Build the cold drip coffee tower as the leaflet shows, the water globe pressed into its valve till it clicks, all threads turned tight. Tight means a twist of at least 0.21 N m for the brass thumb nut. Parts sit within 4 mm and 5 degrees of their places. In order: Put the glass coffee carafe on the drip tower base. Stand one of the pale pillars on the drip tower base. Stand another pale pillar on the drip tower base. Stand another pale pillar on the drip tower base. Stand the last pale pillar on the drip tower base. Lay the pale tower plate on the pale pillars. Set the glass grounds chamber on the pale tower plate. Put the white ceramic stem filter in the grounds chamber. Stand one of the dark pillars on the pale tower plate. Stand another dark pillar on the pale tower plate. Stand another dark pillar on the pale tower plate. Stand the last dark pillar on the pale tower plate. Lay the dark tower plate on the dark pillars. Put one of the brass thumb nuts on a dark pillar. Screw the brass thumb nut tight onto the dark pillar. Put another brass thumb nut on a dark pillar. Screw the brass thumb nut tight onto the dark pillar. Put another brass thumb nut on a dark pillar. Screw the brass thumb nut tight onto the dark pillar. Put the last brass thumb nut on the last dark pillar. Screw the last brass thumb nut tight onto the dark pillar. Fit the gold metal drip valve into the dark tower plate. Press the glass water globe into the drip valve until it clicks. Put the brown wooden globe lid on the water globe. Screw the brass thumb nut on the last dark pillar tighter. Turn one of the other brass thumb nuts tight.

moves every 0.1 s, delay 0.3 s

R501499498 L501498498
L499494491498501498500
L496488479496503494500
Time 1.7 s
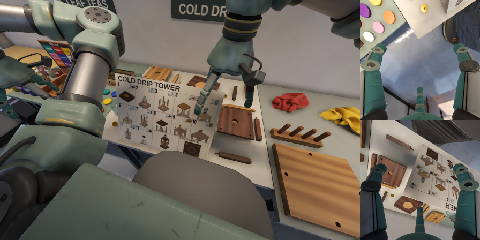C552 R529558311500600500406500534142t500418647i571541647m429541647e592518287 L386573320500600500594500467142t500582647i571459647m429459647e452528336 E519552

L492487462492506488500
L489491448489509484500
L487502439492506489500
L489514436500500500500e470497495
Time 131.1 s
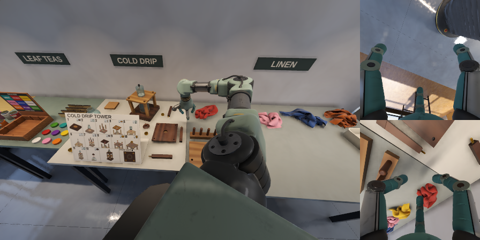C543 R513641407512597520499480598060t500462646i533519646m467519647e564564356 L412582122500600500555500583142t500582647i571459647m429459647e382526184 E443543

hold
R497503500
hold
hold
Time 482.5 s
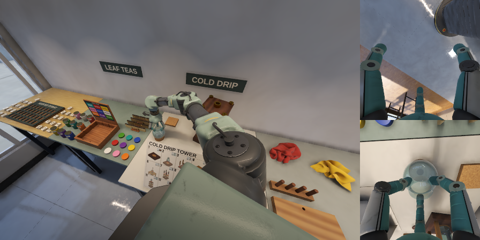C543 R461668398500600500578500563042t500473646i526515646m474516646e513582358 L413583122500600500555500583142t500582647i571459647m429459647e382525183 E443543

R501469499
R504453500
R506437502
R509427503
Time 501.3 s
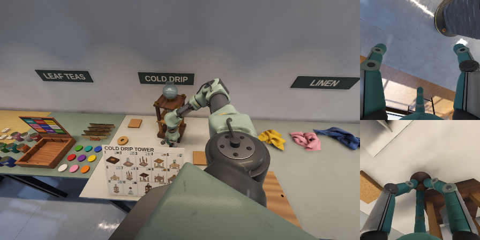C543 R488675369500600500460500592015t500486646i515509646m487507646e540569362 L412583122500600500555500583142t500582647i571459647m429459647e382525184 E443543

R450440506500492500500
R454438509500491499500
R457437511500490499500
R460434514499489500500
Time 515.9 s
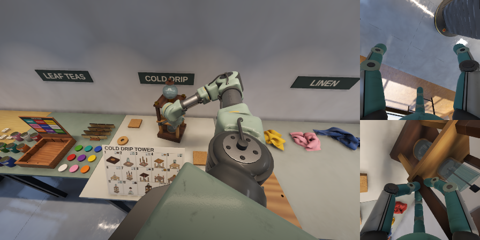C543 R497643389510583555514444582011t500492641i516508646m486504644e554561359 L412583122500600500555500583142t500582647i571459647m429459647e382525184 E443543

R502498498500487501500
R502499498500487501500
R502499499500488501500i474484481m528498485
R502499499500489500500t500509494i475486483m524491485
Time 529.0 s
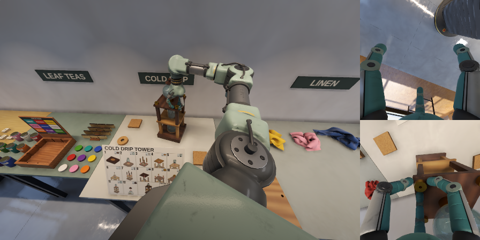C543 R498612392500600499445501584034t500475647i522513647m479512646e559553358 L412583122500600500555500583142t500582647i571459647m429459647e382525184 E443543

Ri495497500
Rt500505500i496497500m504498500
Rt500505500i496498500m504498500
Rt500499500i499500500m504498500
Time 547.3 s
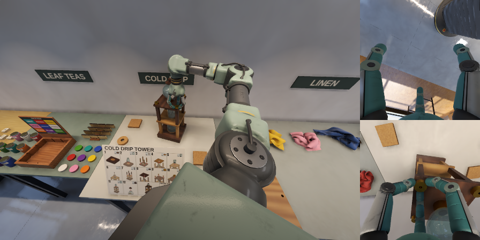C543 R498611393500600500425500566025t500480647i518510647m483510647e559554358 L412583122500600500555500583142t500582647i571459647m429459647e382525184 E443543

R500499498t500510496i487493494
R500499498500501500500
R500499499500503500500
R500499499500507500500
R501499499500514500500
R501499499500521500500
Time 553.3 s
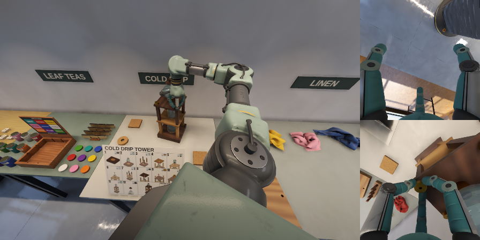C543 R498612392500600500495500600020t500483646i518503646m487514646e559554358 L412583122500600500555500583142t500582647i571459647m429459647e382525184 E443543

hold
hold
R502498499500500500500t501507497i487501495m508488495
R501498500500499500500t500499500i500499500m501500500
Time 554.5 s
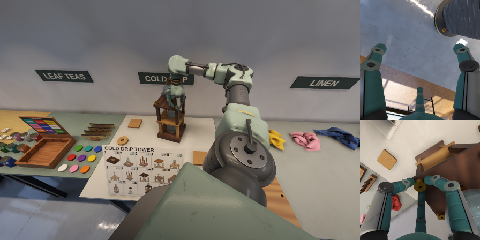C543 R498612393500600500475500597031t500477647i522507646m481515646e559554358 L412583122500600500555500583142t500582647i571459647m429459647e382525184 E443543

R501499498500470500500m503497500
R500498499500484500500t500505500i496499500
Rt500505500i496499500m504498500
Rt500505500i496498500m504498500
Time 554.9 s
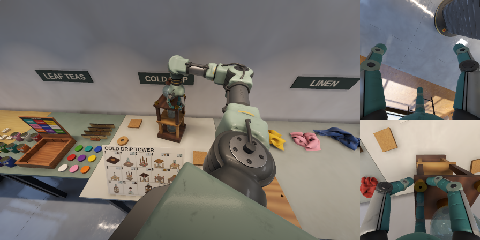C543 R498612392500600499430500571032t500477647i521511646m479512646e559554358 L412583122500600500555500583142t500582647i571459647m429459647e382526184 E443543

Rt500501500i496498500m504498500
Rt500504498i497498498m503498498
Rt500510495i489494494m510494494
Rt500516492i483490490m517490490
Rt500517492i481489489m519489489
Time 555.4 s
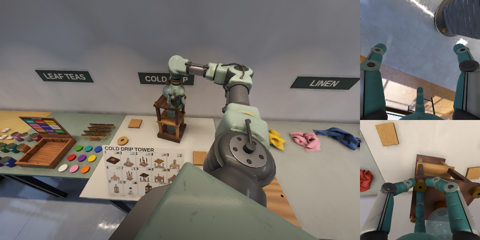C543 R498612393500600499424501565024t500481647i518510647m483510647e559554358 L412583122500600500555500583142t500582647i571459647m429459647e382526184 E443543

Rt500516492m518489490
hold
R500498498500501500500m517489490
R500499498500505500500
R500499498500511500500
R501499499501521500500
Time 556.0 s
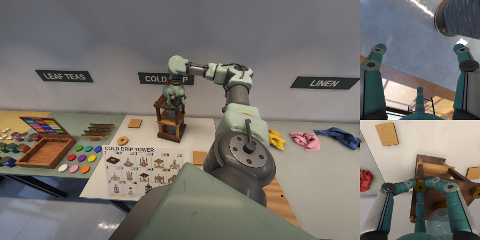C543 R498612393500600499424501565021t500482646i517510646m484510646e559554358 L412583122500600500555500583142t500582647i571459647m429459647e382526184 E443543

R501499499501532500500
R501499499500540500500
R500499499500544500500i480492490m514487491
R500499499500543500500
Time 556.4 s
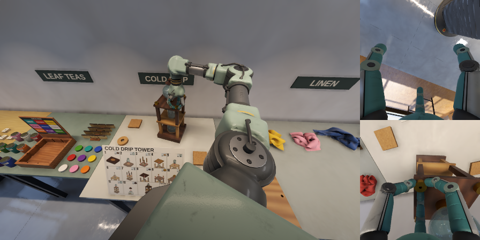C543 R498612393500600500434501575021t500483646i518509646m485511646e559554358 L412583122500600500555500583142t500582647i571459647m429459647e382526184 E443543

R500499499500540500500i475496489m510488492
R500499499500533500500i473499489m509488493
R501499499500525500500
R501499500500516500500i472501488m510484491
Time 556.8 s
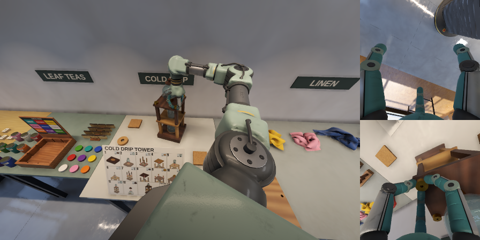C543 R498612393500600499475501597020t500484646i523504646m489510644e559554358 L412583122500600500555500583142t500582647i571459647m429459647e382526184 E443543

Rt501513494i474503490m512481491
Rt501513494i474505490m511480491
hold
Rt501513493i474507489m511478490
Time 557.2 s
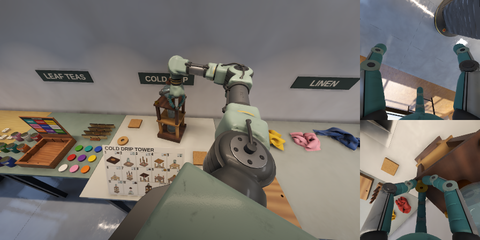C543 R498612392500600499501501600020t500484645i519502645m487513645e559554358 L412584122500600500555500583142t500582647i571459647m429459647e382526184 E443543

hold
R501499499501499500500t500507497i486503496m508490496
R501499499501496500500t500500501i500499500m501500500
R502498500500493500500t500498500i501501500m499501500
R502499500500493500500t500497500i502502500m497501500
R501496500500491500500t500497499i502503500m496501500
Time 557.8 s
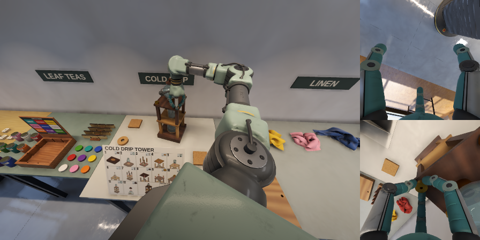C543 R498612393500600499502501600020t500484646i519503645m486514646e559554358 L412584122500600500555500583142t500582647i571459647m429459647e382526184 E443543

R500491499500488500500t500493499i504506500m494501500
R500486499500482500500t500491499i505508500m493501500
R500481499500475500500t500492500i502508500m494500500
R502481493500474500500t500496501i501506501m496499501
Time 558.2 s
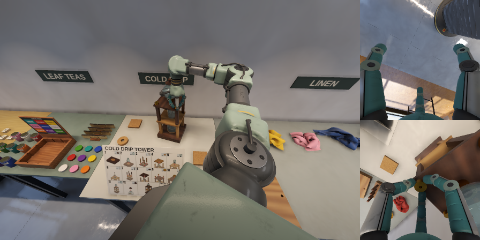C543 R498612393500600500495500600027t500480646i522503646m484515646e559554358 L412583122500600500555500583142t500582647i571459647m429459647e382526184 E443543

R503484484500478501500m497499501
R500489475500486500500i500502501
R491493470i499501500
R478495470500493500500e488494503
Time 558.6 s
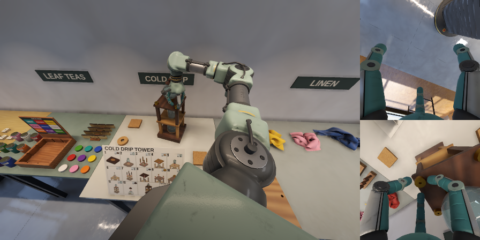C543 R498607392500600500471500596040t500471646i525512646m477515646e559553358 L412583122500600500555500583142t500582647i571459647m429459647e382526184 E443543

R465496474500486500500e475491508
R454497482500477500500
R446497492500469500500
R442498504499464500500
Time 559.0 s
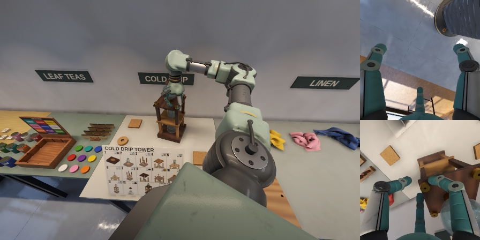C543 R495605384500600500459500591041t500471646i525514647m476514647e560553357 L412583122500600500555500583142t500582647i571459647m429459647e381526184 E443543

R443498515499462500500
R448499526500463500500
R457500534500466501500
R469500537501474501500
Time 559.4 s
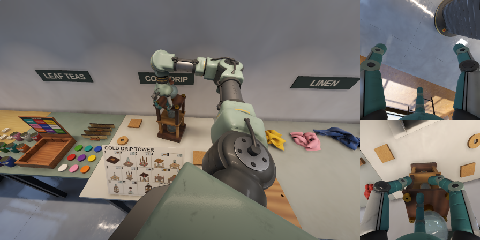C543 R479604381500600500434500575041t500471646i525514647m476514647e547549361 L412583122500600500555500583142t500582647i571459647m429459647e382525184 E443543

R482501537501484501500
R494500532
R503500526501501500500
R509500519
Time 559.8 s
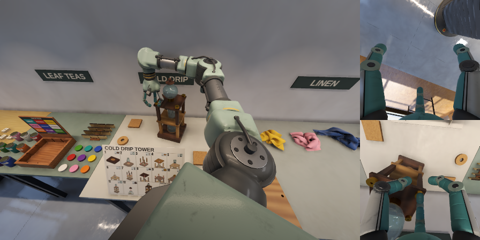C543 R464604391501600499410501544041t500471646i525514647m476514647e529549363 L413583122500600500555500583142t500582647i571459647m429459647e382525184 E443543

R512500513500502500500
R511500508500499500500
hold
hold
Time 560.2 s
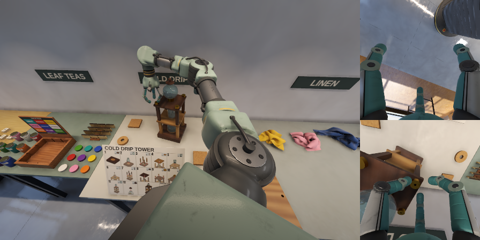C543 R463605401500600499409501541041t500471646i525514647m476514647e523550363 L413583122500600500555500583142t500582647i571459647m429459647e382525183 E443543

hold
hold
R501504499500498500500i499500500m501499500
R501509499500495500500t500505499i494497498m506496498
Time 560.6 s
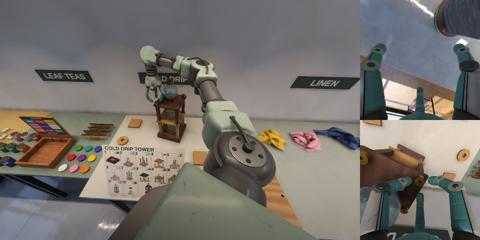C543 R465605403500600499408501540041t500471646i525514647m476514647e523551363 L413583122500600500555500583142t500582647i571459647m429459647e382525183 E443543

R501513499500492500500t500501500i499500500m501499500
R501513499501490501500t500506498i493496497m507496497
R501512499501490500500t500499501i502501501m498501501
R501509499500492500500t500503501i498499501m502499501
R500505499500495500500t500502501i499499502m501499502
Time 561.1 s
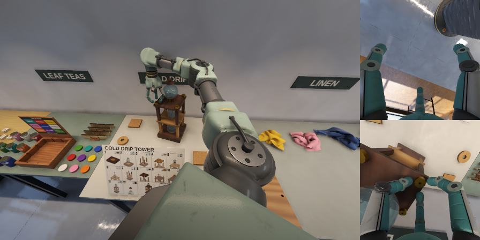C543 R466607403501600499407501536034t500474646i522513646m479512646e524552363 L413583122500600500555500583142t500582647i571459647m429459647e382525184 E443543

Rt500505500i497498501m503498501
Rt500505500i496497500m505497500
Rt500505500i495497500m505497500
Rt500505500i495497500m505497500
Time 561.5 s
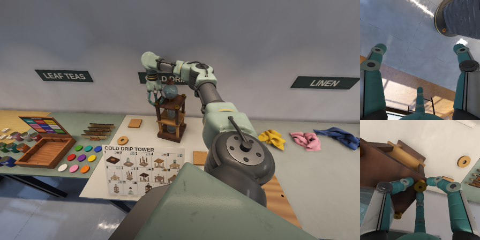C543 R466611403501600500404501527031t500476647i521512647m480512647e524554363 L413583122500600500555500583142t500582647i571459647m429459647e382525183 E443543

Rt500503499i496498498m505497498
Rt500509496i489494494m512493493
Rt500514492i483490489m519489488
Rt500515492i481489489m520488488
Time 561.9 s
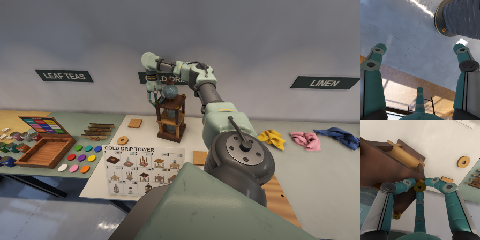C543 R465611403500600500403500526024t500480647i517510648m483510648e524554363 L413583122500600500555500583142t500582647i571459647m429459647e382525183 E443543

Ri482489489
Rt500512494i485491492m516490491
R501498498500502500500t500510496i488492494m513492493
R501498498500505500500
R501499498500511500500
R501499498500520500500
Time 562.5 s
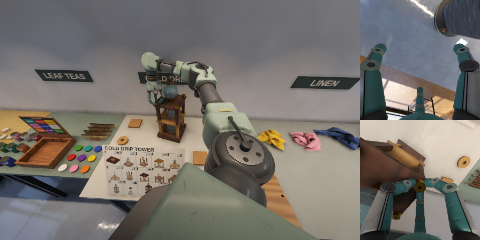C543 R465612403500600500403501526021t500481646i516509646m484509647e524555363 L413583122500600500555500583142t500582647i571459647m429459647e382525183 E443543

R501499498500530500500
R501499499500536500500t500511495i486494493m512489492
R501499498500539500500t500513494i483494491m513486491
R501499498500537500500t500514493i479495490m513484490
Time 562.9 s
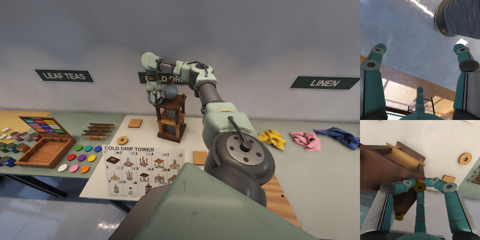C543 R465612403501600500407501536021t500481646i517508646m485511647e524554363 L413583122500600500555500583142t500582647i571459647m429459647e382525183 E443543

R500499498500534500500t500514493i476495488m514485490
R500499498500527500500i476497489m513486491
R500498499501520500500i475498488m513484490
R501498499501512500500i477500490m515483489
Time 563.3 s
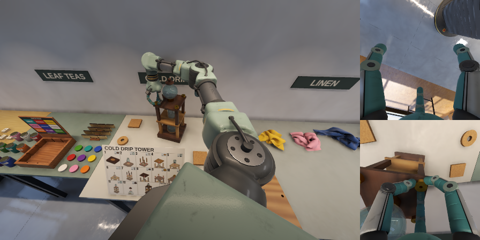C543 R466612403500600499428501570021t500482646i520506646m487510646e524553363 L413583122500600500555500583142t500582647i571459647m429459647e382525183 E443543

Ri477502490m514481489
hold
Ri477503490m513479489
Ri476504490
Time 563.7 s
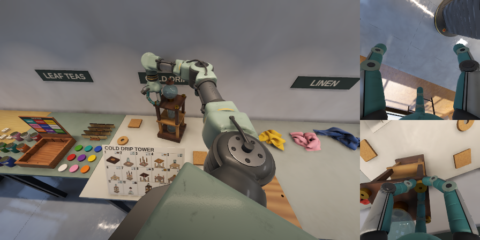C543 R465612403501600500448500585020t500483645i518503645m486512646e524552363 L413583122500600500555500583142t500582647i571459647m429459647e382525184 E443543

hold
R501498499499499501500t500506497i488501495m508491495
R501498499499497501500t500499500i500499500m501500500
R501498499500495500500t500498500i502500500m499501500
R501498498500494500500t500497500i502501500m498501500
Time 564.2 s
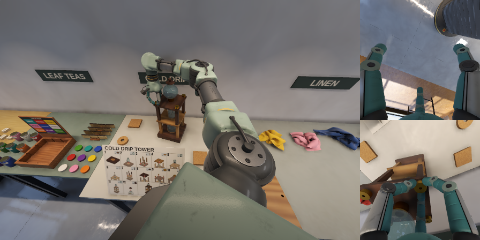C543 R466612403500600500449500586020t500483645i517504645m485512646e524552363 L413583122500600500555500583142t500582647i571459647m429459647e382525183 E443543

R501495498500491500500t500497500i502503500m497501500
R501489499500486500500t500495500i504506500m494501500
R500483498500483500500t500492500i506507500m492502500
R497478497500481500500t500493501i505507501m493501500
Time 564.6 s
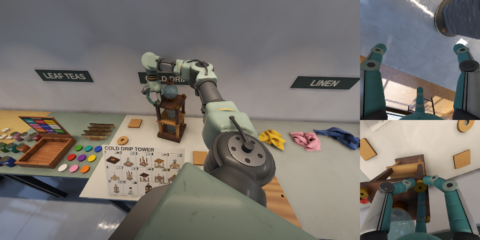C543 R465612403500600500444500583025t500480646i520504646m484514646e524552363 L413583122500600500555500583142t500582647i571459647m429459647e382525183 E443543

R496474490500484500500t500495501i503506501m495501500
R496472479m497500500
R500470465
R507468454t500499500i500502500e522482499
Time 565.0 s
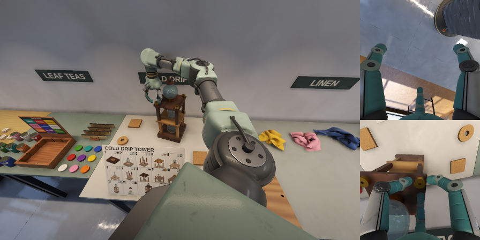C543 R465607403500600499430500572040t500472646i525511646m476515646e524551363 L413583122500600500555500583142t500582647i571459647m429459647e382525183 E443543

R514467447e529482498
R520469444e531483497
R522475448e530486496
R520482455e525490496
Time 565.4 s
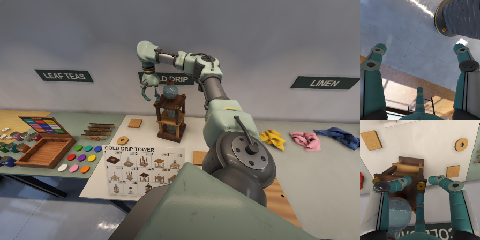C543 R465597392500600500426500567043t500471647i526514647m474515646e528547363 L413583122500600500555500583142t500582647i571459647m429459647e382525183 E443543

R515488468e517494497
R509493481e507498499
hold
hold
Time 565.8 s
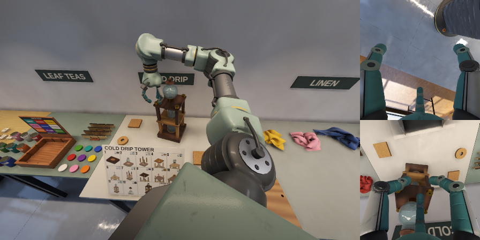C543 R471590376500600500426500567044t500470647i526515646m474515646e538542362 L412583122500600500555500583142t500582647i571459647m429459647e382525184 E443543

hold
hold
hold
hold
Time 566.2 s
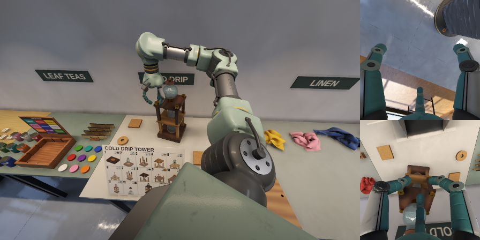C543 R472589373500600500426500567044t500470647i526515646m474515646e541542361 L412583122500600500555500583142t500582647i571459647m429459647e382525184 E443543

hold
hold
hold
R501499499
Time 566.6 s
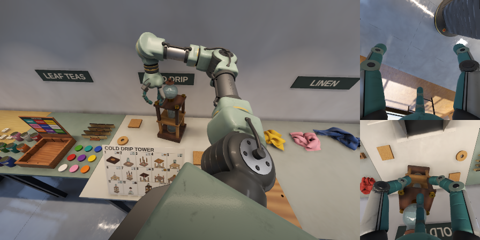C543 R473589373500600499426501567044t500470647i526515646m474515646e541542361 L412583122500600500555500583142t500582647i571459647m429459647e382525184 E443543

hold
hold
